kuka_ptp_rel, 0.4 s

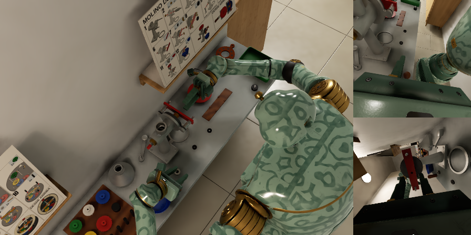R joints 49 36 -47 89 -62 64 -11, 516 -50 950, 1 100 -2, 0 -2 -100, 35. L joints 34 72 -33 128 -86 69 -75, 370 182 934, -1 -79 -61, -100 2 0, 37. Torso joints 269. Base. Camera -13 539 2315, 34 -34 -88, -79 -61 -7

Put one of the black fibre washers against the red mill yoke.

R: PTP_REL {A1 5.72, A2 4.58, A3 -6.88, A4 6.59, A5 -11.04, A6 -3.03, A7 9.24}
